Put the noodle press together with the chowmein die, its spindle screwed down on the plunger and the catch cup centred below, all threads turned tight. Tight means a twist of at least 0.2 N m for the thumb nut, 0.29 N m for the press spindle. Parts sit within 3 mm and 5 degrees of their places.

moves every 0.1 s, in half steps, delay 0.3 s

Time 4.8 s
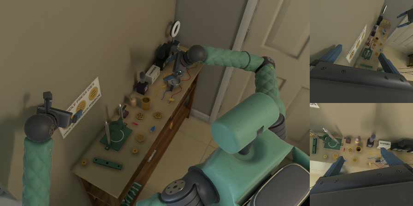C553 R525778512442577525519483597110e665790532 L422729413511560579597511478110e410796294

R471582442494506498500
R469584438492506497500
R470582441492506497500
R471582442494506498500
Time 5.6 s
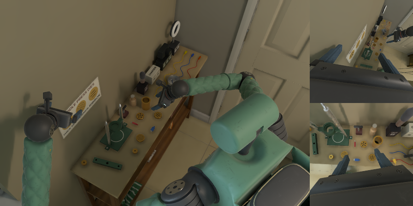C553 R509818485448582523528492596076e644816527 L422729413511560579597511478110e410796294

R472582441494506498500
R471580442494506498500
R474572449494504498500
R479560456494504498500
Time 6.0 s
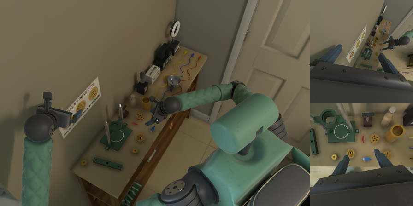C553 R502837472451584521532496594076e634829521 L422729413511560579597511478110e409796294

R484542468
R492528478498502499500
R497516488
R501506493
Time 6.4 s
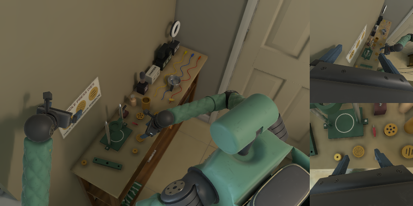C553 R497851462453586519535499594076e627840512 L422729413511560579597511478110e409796294

R500502497
hold
R503498500
hold
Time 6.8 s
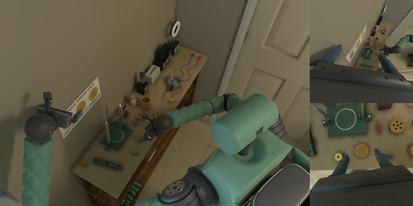C553 R495856459453586519536499593076e625843510 L422729413511560579597511478110e409796294

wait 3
R503496500
R506496499
hold
R503496500
hold
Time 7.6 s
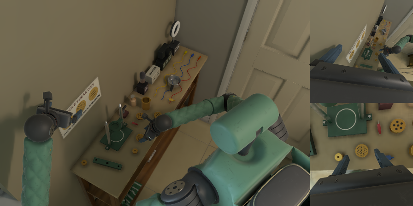C553 R495856459453586519536499593076e625843510 L422729413511560579597511478110e409796294

hold
R497508500
R490522503497502500500
R485534506e495506494
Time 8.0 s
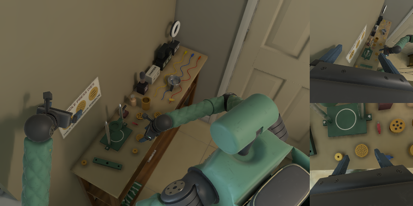C553 R495855459453586519536499593076e625843510 L422729413511560579597511478110e409796294

R481538508
R484530508
R489518504
R496508502
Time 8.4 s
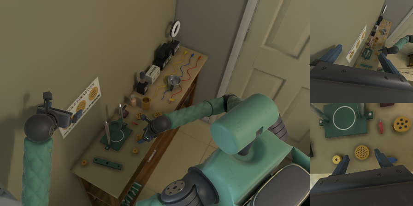C553 R493861460454587518537500593076e625844509 L422729413511560579597511478110e409796294

hold
hold
R501498498500500500462
hold
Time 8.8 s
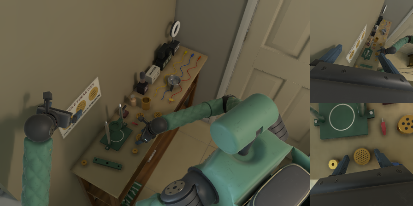C553 R490865461454587518537500593076e624846508 L422729413511560579597511478110e409796294

hold
hold
hold
hold
hold
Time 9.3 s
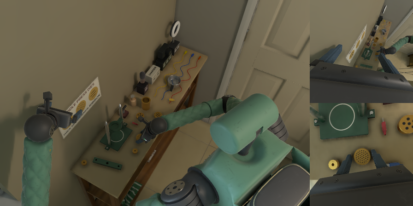C553 R490866461454587518537500593048e624846508 L422729413511560579597511478110e409796294

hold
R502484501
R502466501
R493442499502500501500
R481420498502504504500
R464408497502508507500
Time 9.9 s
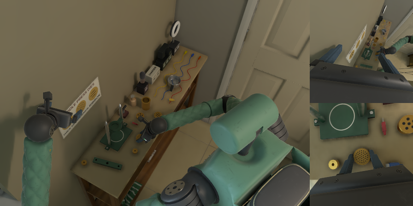C553 R490865461454587518537500593047e624845508 L422729413511560579597511478110e409796294

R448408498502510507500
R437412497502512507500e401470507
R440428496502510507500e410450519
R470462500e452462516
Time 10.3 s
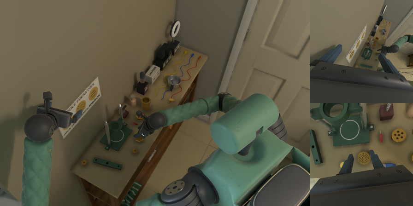C553 R485849461452585520540500592042e615842510 L422729413511560579597511478110e409796294

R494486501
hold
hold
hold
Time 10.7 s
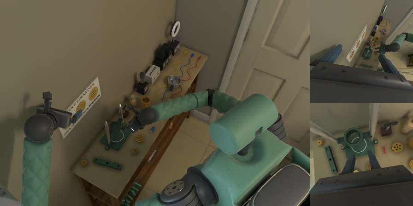C553 R474836460450583525546501589038e599835513 L421729413511560579597511478110e409795295

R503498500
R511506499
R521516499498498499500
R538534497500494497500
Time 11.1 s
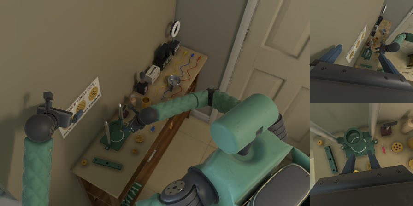C553 R474836460450583525545501589038e599835513 L422729413510560579597511478110e409796294

R552548495498492496500
R562558492499492494500
R560558491499492494538
R551550494498492496500
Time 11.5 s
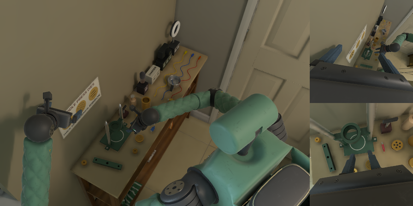C553 R478840460451584523544501590038e604836513 L422729413511560579597511478110e409795295

R539536495498494496500
R528524496
R517514498498498499500
R508506499
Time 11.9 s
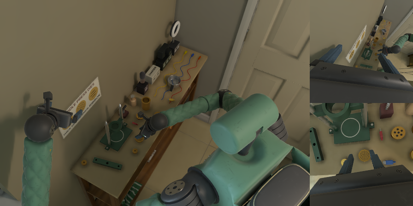C553 R490852459452586520538500592059e618839513 L422729413511560579597511478110e409796294

hold
hold
hold
R498508503
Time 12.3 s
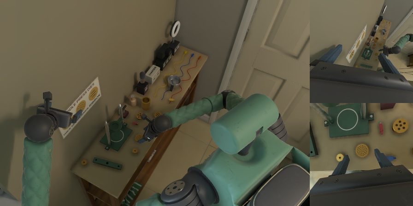C553 R494856458453587518536500593076e623840512 L422729413511560579597511478110e409796294

R492520507
R487532507501500498500
R482536507
R484532505
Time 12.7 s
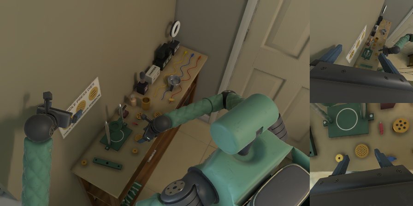C553 R493857458453587518536500593076e623840512 L422729413511560579597511478110e409796294

R490520503
R496508502
L506496499
R502498501
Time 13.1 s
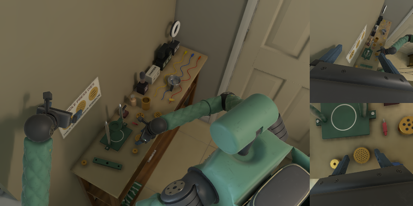C553 R489865460454587518536500593076e622842511 L422729413511560579597511478110e409796294

R503498500502500501467
hold
hold
hold
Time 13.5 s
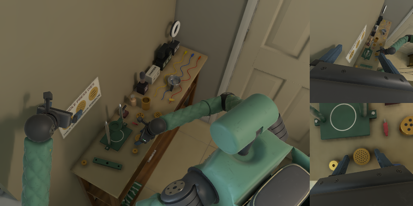C553 R489866460454587518536500593076e622843510 L422729413511560579597511478110e409796294

hold
hold
R502498501499500502494
hold
R503498500
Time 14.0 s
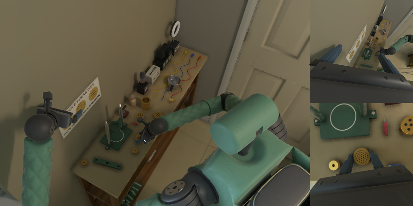C553 R489866460454587519536499593048e622843510 L422729413511560579597511478110e409796294

hold
hold
R501484498
R501468498
R493442499e466480514
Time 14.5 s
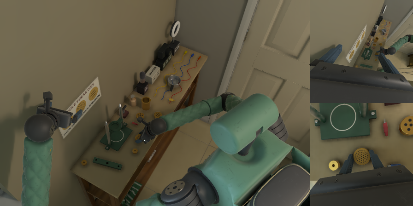C553 R489866460453586519536500593048e623843510 L422729413511560579597511478110e409796294

R483420499502504501500e451476515
R466406499504508505500e430476509
R448404498504512508500e416478504
R438410498504512508500
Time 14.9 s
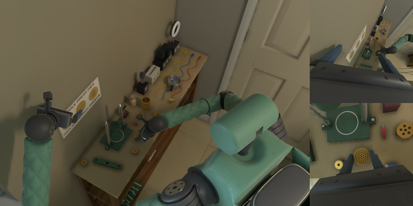C553 R488858460453586519537500593048e620841512 L422729413511560579597511478110e409796294

R430414499504512508500e401458510
R428440502504510508500e413442518
R425462508504508508500e424454507
R436488514
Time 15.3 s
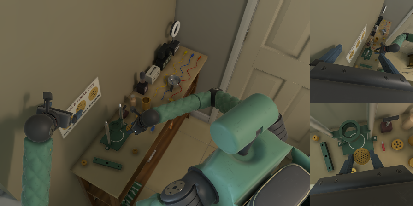C553 R476838460451583525544500590048e603836513 L422729413511560579597511478110e409796294

R448504518500502503500
R468508516
R483506512
R492502507
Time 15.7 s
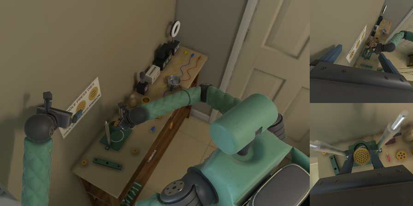C553 R460833462449581529549499587048e588827514 L422729413511560579597511478110e409795295

R499500502
hold
R503498500
hold
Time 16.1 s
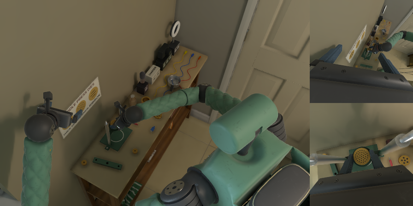C553 R456835465449581529549500587048e585827514 L422729413511560579597511478110e409795295

hold
R503504500
R500512500
R500512500
R503504500
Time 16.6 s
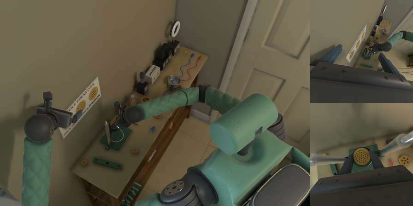C553 R456835465449581529549500587048e585827514 L422729413511560579597511478110e409795295

hold
R504498498
R506498499
R507498498
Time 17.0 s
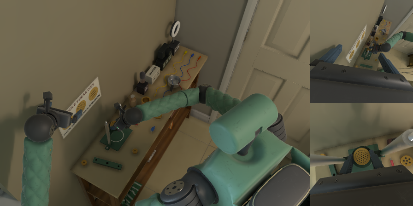C553 R456838465449581529549500587048e586828513 L422729413511560579597511478110e409795295

hold
hold
R504496498500500500510
hold
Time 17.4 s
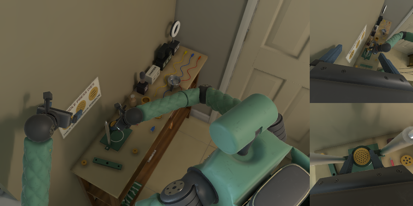C553 R456838464449581529549500587048e587829513 L422729413511560579597511478110e409795295

hold
hold
hold
hold
R510488497
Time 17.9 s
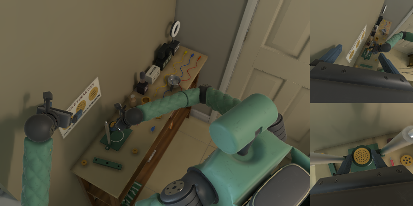C553 R456838464448581529549500587058e587829513 L422729413511560579597511478110e409795295

R518476493
R527462491
R536456493500502500500
R545466507500504500500
R548486530500504497500
